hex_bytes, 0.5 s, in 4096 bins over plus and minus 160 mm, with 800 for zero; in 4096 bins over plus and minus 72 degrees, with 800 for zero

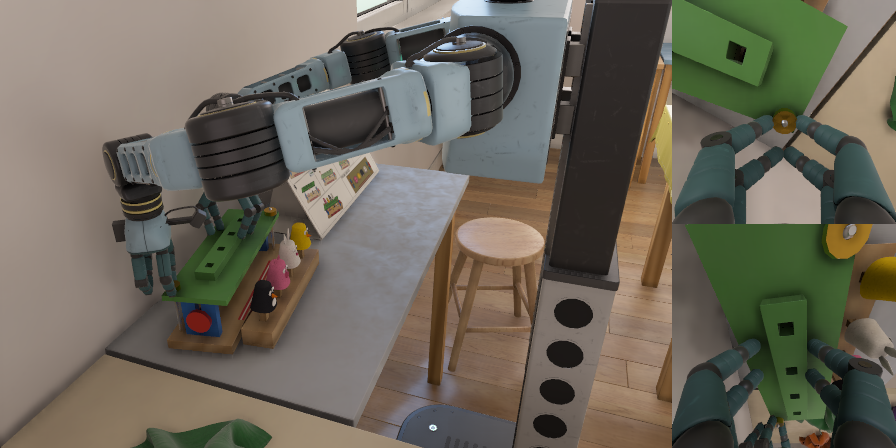R -219 506 944, -6 97 -24, 96 -1 -29, 47, tips 19 -32 131, 19 32 131, -19 32 131, -19 -32 131. L -306 512 762, 0 100 0, 21 0 -98, 19, tips 19 18 130, 19 -17 130, -19 -8 127, -19 7 127. Base. Camera 631, -1 47 88, 100 3 0

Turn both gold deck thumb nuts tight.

8008008008008008009688008008008008008008007F37F380080080081E7947FD7FE800B22F7C7FC7BD7EA80085C7DA80085F7DA8007A47D0800800800
